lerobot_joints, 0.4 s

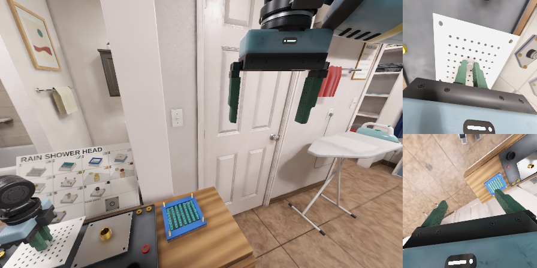R joints 155 21 -87 76 -52 115 -115, 418 -106 487, 0 0 -100, 0 100 0, 110. L joints 113 80 -100 99 89 -82 -49, 432 505 74, 0 0 -100, 93 37 0, 15. Torso joints 450. Base. Camera 180 4 544, 93 3 -36, 3 -100 0
{"right_j1.pos": 154.6, "right_j2.pos": 20.8, "right_j3.pos": -87.2, "right_j4.pos": 76.1, "right_j5.pos": -52.3, "right_j6.pos": 114.9, "right_j7.pos": -115.0, "right_grip.pos": 100, "left_j1.pos": 113.3, "left_j2.pos": 80.3, "left_j3.pos": -99.9, "left_j4.pos": 99.1, "left_j5.pos": 89.1, "left_j6.pos": -82.0, "left_j7.pos": -49.4, "left_grip.pos": 14, "t1.pos": 450.2, "forward.pos": 0.0, "left.pos": 0.0, "turn_left.pos": 0.0}

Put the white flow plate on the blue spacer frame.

{"right_j1.pos": 154.6, "right_j2.pos": 20.9, "right_j3.pos": -87.2, "right_j4.pos": 76.2, "right_j5.pos": -52.2, "right_j6.pos": 114.9, "right_j7.pos": -114.9, "right_grip.pos": 100, "left_j1.pos": 114.1, "left_j2.pos": 67.0, "left_j3.pos": -99.7, "left_j4.pos": 101.0, "left_j5.pos": 89.6, "left_j6.pos": -82.5, "left_j7.pos": -33.7, "left_grip.pos": 0, "t1.pos": 450.1, "forward.pos": 0.0, "left.pos": 0.0, "turn_left.pos": 0.0}
